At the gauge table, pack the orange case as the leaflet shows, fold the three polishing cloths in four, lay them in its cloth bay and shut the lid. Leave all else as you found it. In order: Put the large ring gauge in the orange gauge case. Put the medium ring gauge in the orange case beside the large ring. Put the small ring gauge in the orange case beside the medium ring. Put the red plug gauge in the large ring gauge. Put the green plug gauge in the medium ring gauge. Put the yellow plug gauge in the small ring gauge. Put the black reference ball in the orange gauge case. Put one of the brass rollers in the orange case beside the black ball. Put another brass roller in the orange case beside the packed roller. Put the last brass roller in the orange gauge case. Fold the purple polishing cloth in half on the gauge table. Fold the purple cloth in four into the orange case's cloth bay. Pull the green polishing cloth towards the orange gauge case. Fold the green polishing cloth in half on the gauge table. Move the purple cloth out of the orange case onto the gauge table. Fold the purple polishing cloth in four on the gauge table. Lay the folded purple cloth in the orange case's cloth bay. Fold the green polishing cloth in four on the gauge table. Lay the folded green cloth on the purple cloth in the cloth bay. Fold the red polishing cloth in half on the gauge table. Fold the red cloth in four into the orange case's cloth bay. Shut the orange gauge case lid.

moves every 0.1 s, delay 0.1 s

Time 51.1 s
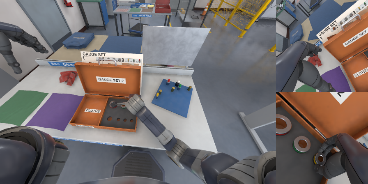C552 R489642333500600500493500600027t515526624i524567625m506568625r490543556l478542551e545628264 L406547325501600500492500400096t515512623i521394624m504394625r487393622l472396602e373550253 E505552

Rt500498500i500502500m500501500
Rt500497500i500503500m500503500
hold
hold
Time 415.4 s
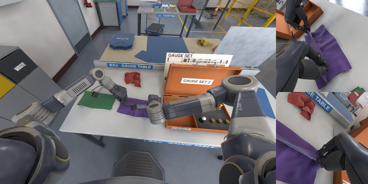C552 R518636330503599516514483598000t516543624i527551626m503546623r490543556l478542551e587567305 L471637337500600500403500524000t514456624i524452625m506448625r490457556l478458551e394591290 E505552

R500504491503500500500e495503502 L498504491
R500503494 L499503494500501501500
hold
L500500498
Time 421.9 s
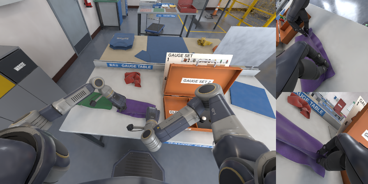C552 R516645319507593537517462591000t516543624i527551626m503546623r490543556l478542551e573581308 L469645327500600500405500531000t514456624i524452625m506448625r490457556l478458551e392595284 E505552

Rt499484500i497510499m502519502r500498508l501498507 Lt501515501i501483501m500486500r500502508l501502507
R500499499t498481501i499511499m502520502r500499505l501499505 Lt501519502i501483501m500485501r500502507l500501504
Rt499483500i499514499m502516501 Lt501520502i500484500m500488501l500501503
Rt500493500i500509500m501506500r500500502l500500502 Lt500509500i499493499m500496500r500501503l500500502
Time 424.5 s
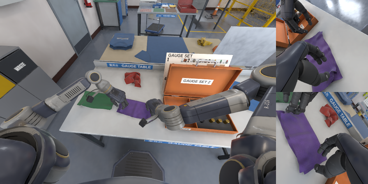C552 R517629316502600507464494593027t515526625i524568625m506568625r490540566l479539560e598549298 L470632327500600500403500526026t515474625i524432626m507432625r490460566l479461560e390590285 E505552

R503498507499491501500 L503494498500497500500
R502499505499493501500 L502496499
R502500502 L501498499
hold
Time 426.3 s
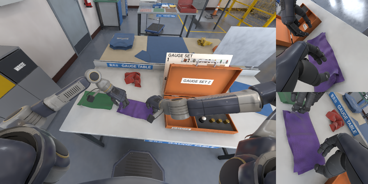C552 R519628319501600505451496587027t515526625i524568625m506568625r490540566l479539560e607555290 L471629327500600500402500522026t515474625i524432626m507432625r490460566l479461560e390589286 E505552

Re508539488
Re505541487
Re503540486
Re500538486
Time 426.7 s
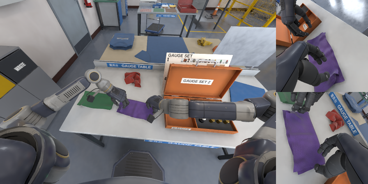C552 R518628319501600505451496587027t515526625i524568625m506568625r490540566l479539560e610568286 L471629327500600500402500522026t515474625i524432626m507432625r490460566l479461560e390589286 E505552

Re497540485
Re494540484
Re492537484
Re489537483
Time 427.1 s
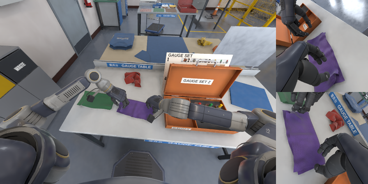C552 R518628319501600505451496587027t515526625i524568625m506568625r490540566l479539560e609586279 L471629327500600500402500522026t515474625i524432626m507432625r490460566l479461560e390589286 E505552

R500500499500499500500t500498499i500502500m500502500e488533484 L501500498t500503500i500498500m500498500
R502500502500497500500e495516489 L506500497
R503500505499494500500t500498500m500502500 L511500495
R505500508498491500500 L517501493500501501500
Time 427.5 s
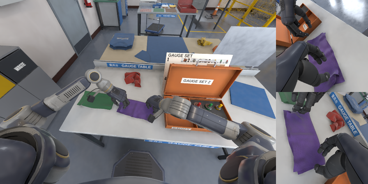C552 R519629320501600505449497586029t515525624i524569625m506569625r490540566l479539560e605598273 L472629326500600500403500522030t515476625i524431626m507431625r490460566l479461560e390589286 E505552

R506500510498489500500 L521501492
R505500510498488500500 L522501491500501500500
R504501510499488500500 L522502492500502499500e509500512
R503501509499488500500 L522502492e510499513
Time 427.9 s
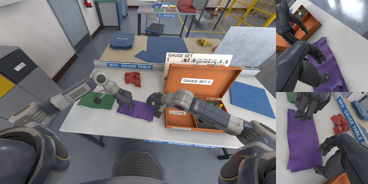C552 R521629324501600501436499577031t515524625i524570625m506570625r490540566l479539560e608593273 L481630323499600500403499524031t515477625i524431626m507430625r490460566l479461560e394590290 E505552

R503501509499488500500 L522501493501501500500
R502501510500487501500 L523501493501502500500
R502502509500487501500 L522502493
R501503509500487500500 L522503493500501500500
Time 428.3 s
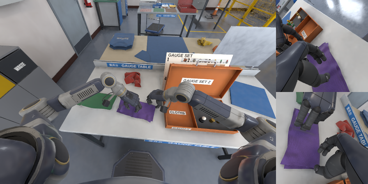C552 R522629328500600500422500563031t515524625i524570625m506570625r490540566l479539560e610589274 L491631320499600501404499526031t515477625i524431626m507430625r490460566l479461560e399590296 E505552

R500504510500487500500 L521504493500501500500
R500505509500487500500 L521505493
R499506508501487500500e496497508 L522506494500501499500
R499507506501489500500 L523508493
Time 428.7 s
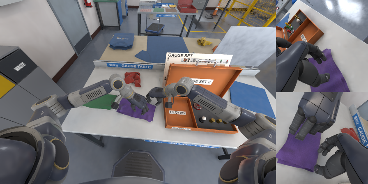C552 R522631333500600500411500546031t515524625i524570625m506570625r490540566l479539560e609588277 L500633318499600500404499527031t515477625i524431626m507430625r490460566l479461560e405591301 E505552

R498510503500491500500 L523511493500501500500
R497516501500493500500 L519513494e515503508
R496520501500494500500 L514514496
R497519500 L507514498
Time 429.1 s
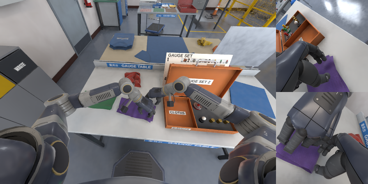C552 R521637335500600500405500533031t515524625i524570625m506570625r490540566l479539560e606589280 L510638315499600500404499529031t515477625i524431626m507430625r490460566l479461560e413593305 E505552

R499516499500499500500 L502514498
R500512499 L500512499
R500508499 L500508499
L499504499
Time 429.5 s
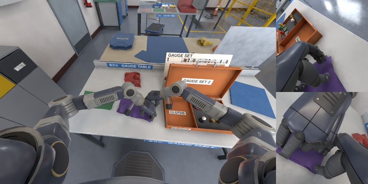C552 R521644335500600500404500530031t515524625i524570625m506570625r490540566l479539560e604593279 L512644315499600500404499529031t515477625i524431626m507430625r490460566l479461560e415596304 E505552

R500501499
hold
hold
hold
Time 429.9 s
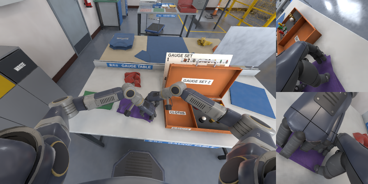C552 R521645335500600500404500530031t515524625i524570625m506570625r490540566l479539560e604593279 L512645315499600500404500529031t515477625i524431626m507430625r490460566l479461560e414597304 E505552

hold
R499499500
R499498500 L499499500
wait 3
R499501499 L500501499
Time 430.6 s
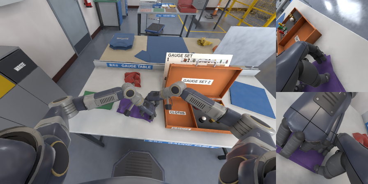C552 R521645336500600500405500530031t515524625i524570625m506570625r490540566l479539560e604593279 L512645315499600500404500529031t515477625i524431626m507430625r490460566l479461560e414597304 E505552

hold
R499501499 L500501500
hold
hold
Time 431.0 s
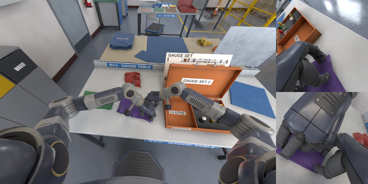C552 R521646336500600500404500530031t515524625i524570625m506570625r490540566l479539560e604593279 L512646315499600500404499529031t515477625i524431626m507430625r490460566l479461560e414597304 E505552

hold
L499500499
R500501499 L499502499
R500502499 L500504499
L500504499
R500501500 L499504499501501500500i500499500
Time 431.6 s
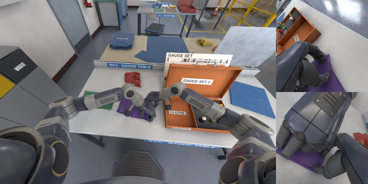C552 R521646336500600500404500530031t515524625i524570625m506570625r490540566l479539560e604594279 L512646315500600500404500529031t515477625i524431625m507430625r490460566l479461560e415597303 E505552

L499504499t500499500
R500502499
hold
Rt500499499 L499503499i500498500
hold
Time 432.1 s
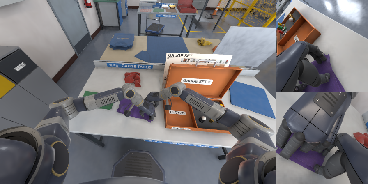C552 R521646336500600500405500530030t515524624i524570625m506570625r490540566l479539560e604594279 L512646315500600501404500530031t515477625i524431625m507430625r490460566l479461560e415598304 E505552

R499502500 Lt501499500
Rt500499500 Lm499499501
R500502499t500502500i500499500m500499500
Rt501507499i499497499m500497499r500501498l500501498 Li500498501
Rt501512498i499495499m500494498r500500497l501500497
Rt501512498i499495499 Lt501499499
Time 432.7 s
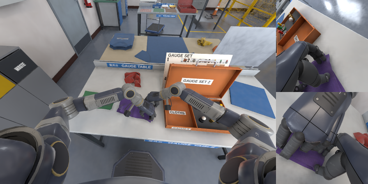C552 R521647336500600500405500530026t515527623i523568625m506568624r490540565l479539559e604594279 L512646315500600501405500530031t515477625i523430625m506430625r490460566l479461560e415598304 E505552

Rt500506499m500497500r500500497l501500497
Rt500500501r500500497 Lt501498500i501499501m501500501
Rt500506499i500495500m500496500l500500498 Lt500496500i501504500m501505500
Rt501515495i499491498m499492497r500500497l500500498 Lt500497501i500505500
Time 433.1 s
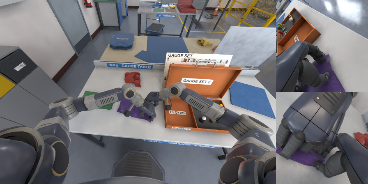C552 R520647336500600500405500530015t516534622i523564624m506564624r490540561l479539555e604594279 L512646315500600501405500530029t515475624i524431625m506431626r490460566l479461560e414598303 E505552

R500502499t502517494i499490498m499490497l500500498 Lt500496501i500506500m500506500
Rt501515495i499491498m499491497r500501497l500501498 L499503499500500501500t500496500i500505500m500506500
R500502500m500493498l500501498 L499504500t500495500i500505500m500505500
Rt500512496i499492498m500493498r500501498 L499504500t500494500i500505500m500506500
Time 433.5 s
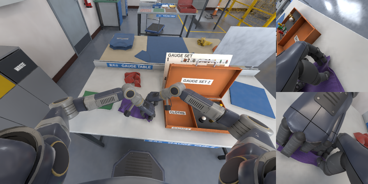C552 R520647336500600500405500530001t517543620i522559624m505558623r490540559l479540553e604594279 L512646315500600500404500530020t515472625i524437625m507438626r490460566l479461560e414598304 E505552

Rt501513495i499491497m500492497r500501498l500501499 Li500505500m500506500
Ri499490497m500491497l500501499 L499503499t500494500i500505500m500506500
R501502499t501514494r500501499 Lt500493499i500505500m500506499
Ri499489497m500491496r500502499l500501499 Lt500493499i500505500m500506499
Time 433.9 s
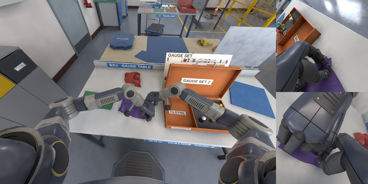C552 R520647336499600500405499530000t517543621i523559624m506557624r490541557l478541551e604594279 L512646315500600501404500530009t515467625i524443625m507444626r490460566l479461560e415598304 E505552

Lt500493500i500505500m500506500
Rt500515494m499491496 Li500506500m500506500
R500502499i498489496 Lt500499499i500506499m499506499
Rm499490496 Lt500494499i499504499m499503499
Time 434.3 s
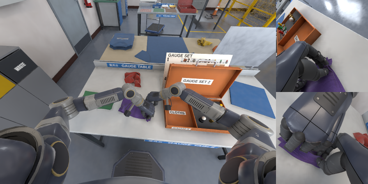C552 R520647336499600500405499530000t518542621i523558625m506556624r490543556l478542551e604594279 L512646315500600501404500530002t515464626i524447626m507448627r490460566l479461560e415598304 E505552

Rt500516494i498488496 Lt501483495i498507497m499508496r500500499l500500499
Rt501516493 L499503500t503473491i496510496m499511494r500500497l500500497
Lt504467486i496513494m498514492l501500497
R501502499t500517493m499490495 Lr500500497
Ri498487495 Li496514494r500500497l501499498
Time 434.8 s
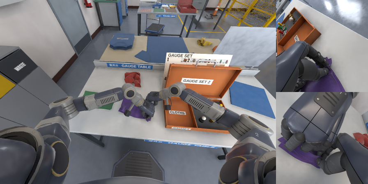C552 R520646336499600500405499530000t517542622i523558625m506556624r490543556l478542551e604594279 L512646316500600501404500530000t515464626i524449626m508449626r490460564l479461557e415597304 E505552

Lm496514492l500500498
Lr500500497l500500498
Rm500489495 Lr500500497l500500498
Ll500499498
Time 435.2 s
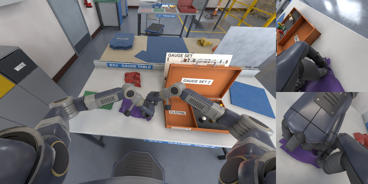C552 R520646336499600500405499530000t517543622i523558625m505556624r490543556l478542551e604594279 L512646315500600500404500530000t514463626i521448626m507450626r490460560l479460555e415597304 E505552

Lr500499497l500499498
Rt501518492 Ll500499498
Ll500499498
Lr499499499
hold
L500504499r499498499
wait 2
L500503499
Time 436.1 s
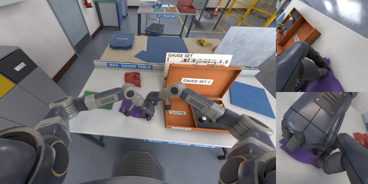C552 R520646336499600500405499530000t517542622i523558625m506555625r490543556l478542551e604594279 L512646315500600500404500530000t513464626i520448626m506450626r490458556l478458551e415597304 E505552

Lr500499500
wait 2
R499497499 L498498499
R498491500 L497493500
R496485501 L496486500
R494480500 L494480500
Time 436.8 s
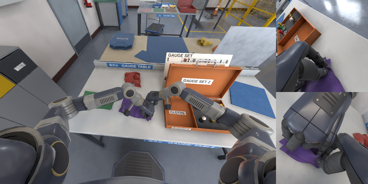C552 R520645336500600500405500530000t517543622i523558625m506555625r490543556l478542551e604593280 L511645315499600500405499530000t513463626i520448626m506450626r490457556l478458551e414597303 E505552

R494478500 L494477500
R494478501500500499500 L495477501
R495479501e499486511 L495478501e497488505
R495478501 L496479500499500500500e497488505
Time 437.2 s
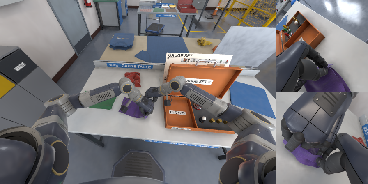C552 R517634337501600500404501530000t517543622i523558625m506555625r490543556l478542551e603588285 L509634316500600501405500530000t513463626i520448626m506450626r490457556l478458551e412592305 E505552

R495478500 L497478500e498490505
R495478500 L497478500e499490505
R495478501 L497478500500499500500e499489505
R495478501500499500500 L498478500
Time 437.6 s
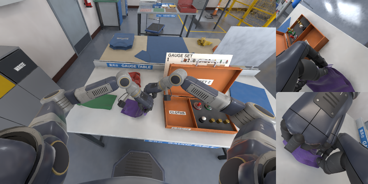C552 R515626337501600500404501530000t517543622i523558625m506555625r490543556l478542551e603584287 L508626316500600500405500530000t513463626i520448626m506450626r490457556l478458551e411589307 E505552

R494478501500498500500 L497478500500498500500
R495478501500498500500 L498477500
R495478501500498500500 L498477500500498500500
R495478500500498500500 L498478500500497500500
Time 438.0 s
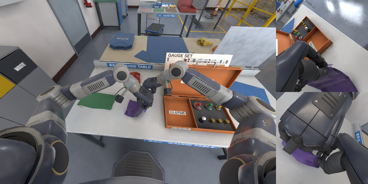C552 R513616338501600500404501527000t517543622i523558625m506555625r490543556l478542551e602579291 L507616317500600500404500527000t513463626i520448626m506450626r490457556l478458551e410584309 E505552

R496478500500497500500e497487508 L498478500500497500500
R496478500500497500500e497486508 L499478500500498500500e499485505
R497479501500498500500e496488507 L499479500500498500500
R498479501500498500500e496490506 L500479500500497500500
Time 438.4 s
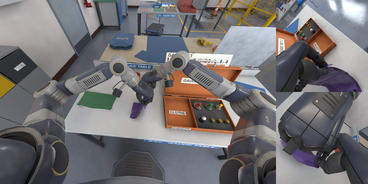C552 R511606338501600500403501524000t517543622i523558625m506555625r490543556l478542551e600573294 L506606317500600500403500524000t513463625i520448626m506450626r490457556l478458551e410578311 E505552

R500479500500498500500e497490505 L502479499500497500500
R501478500500498500500e498490504 L504478499500498500500
R504477499500497500500e499489503 L506478499500498500500
R507476499500497500500e500488502 L509477499500498500500
